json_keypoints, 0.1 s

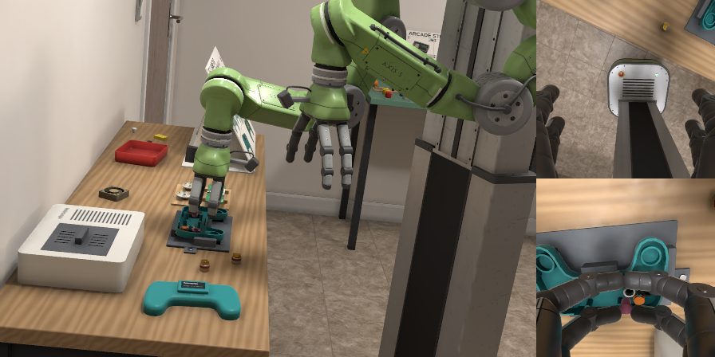R 428 -113 852, 6 -4 -100, 44 90 -1, 0, tips 18 -8 130, 18 6 130, -18 12 130, -18 -12 131. L 302 100 1016, 0 0 -100, 0 -100 0, 126, tips 18 74 147, 18 -74 147, -18 -74 147, -18 74 147. Base. Camera 902 1205 1380, -40 -87 -30, -92 38 11
{"right": {"points": [421.1, -108.0, 971.7, 423.6, -122.0, 852.1, 432.3, -104.0, 851.8], "thumb": [18.4, -7.8, 129.7], "index": [18.4, 5.5, 129.9], "middle": [-18.4, 12.1, 130.5], "ring": [-18.4, -12.2, 130.5]}, "left": {"points": [302.2, 100.3, 1135.6, 302.1, 27.2, 1015.6, 302.1, 173.3, 1015.6], "thumb": [18.4, 74.0, 146.6], "index": [18.4, -74.1, 146.5], "middle": [-18.4, -74.1, 146.5], "ring": [-18.4, 74.1, 146.5]}, "base": [0.0, 0.0, 0.000]}

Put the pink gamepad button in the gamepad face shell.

{"right": {"points": [421.5, -94.7, 957.9, 424.3, -107.0, 838.1, 432.3, -88.5, 838.1], "thumb": [18.4, -6.9, 129.1], "index": [18.4, 3.4, 128.5], "middle": [-18.4, 8.3, 128.5], "ring": [-18.4, -8.4, 128.6]}, "left": {"points": [302.3, 100.3, 1135.6, 302.1, 27.2, 1015.6, 302.1, 173.3, 1015.5]}, "base": [0.1, 0.0, 0.000]}
